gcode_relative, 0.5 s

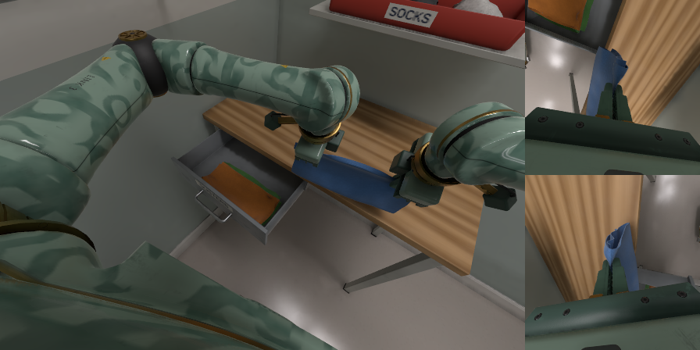R 493 -126 949, 41 -1 -91, -91 3 -41, 4. L 499 59 948, 41 -2 -91, 91 -3 41, 3. Base. Head 26 54. Camera 156 31 1303, 52 25 -81, 44 -90 0

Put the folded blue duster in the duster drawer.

T1 G91 G1 X0.0 Y0.0 Z0.0 A0.0 B0.0 C0.0 S4.2
T2 G91 G1 X0.0 Y0.0 Z0.0 A0.0 B0.0 C0.0 S4.1
M100 (base) 23.4 -24.8 15.9
